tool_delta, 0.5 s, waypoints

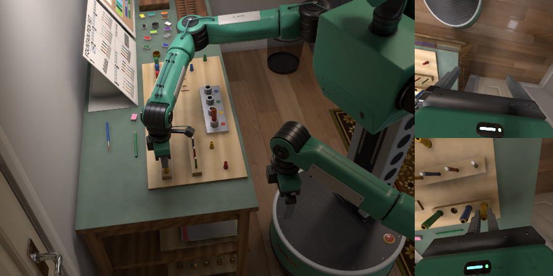R -180 1148 960, 0 100 0, 13 0 -99, 15. L 157 986 702, 0 100 0, 13 0 -99, 110. Base. Camera 1230, -3 73 68, 100 4 0

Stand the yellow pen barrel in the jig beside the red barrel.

R518476426499500501494 L501499500500500499500 B500499500
